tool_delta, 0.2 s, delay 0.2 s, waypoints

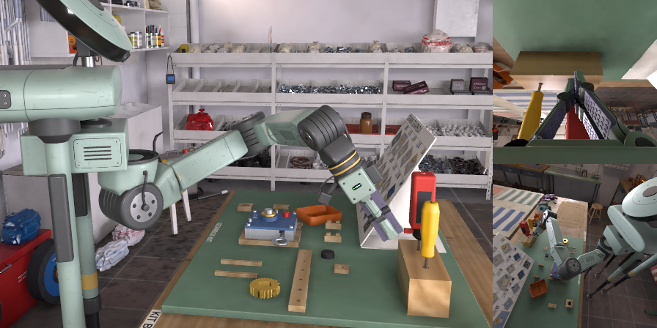R 280 378 1009, 56 82 -9, 16 0 99, 0. Base. Camera 502, 0 23 97, 100 1 0

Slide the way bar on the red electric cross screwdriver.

R491500507501500501501 B500500500
